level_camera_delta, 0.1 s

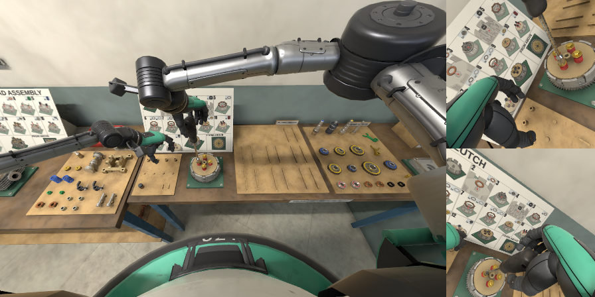R -105 323 344, 2 100 -1, 22 1 98, 44, tips 15 18 124, 21 76 125, 4 77 125, -13 77 122, -27 79 109. L -238 483 355, 1 100 -1, -56 -1 -83, 60, tips 15 -9 124, 23 -84 126, 6 -84 125, -10 -41 66, -21 -39 59. Base. Head -3 51. Camera 596, 0 78 62, 100 0 0

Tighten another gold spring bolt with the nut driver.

R502499500500446501501t500499500i500501500m500501500r500501500l500501500 L501500500500500500501t500500500i500500500m500500500r500500500l500500500 B500500500 E500499
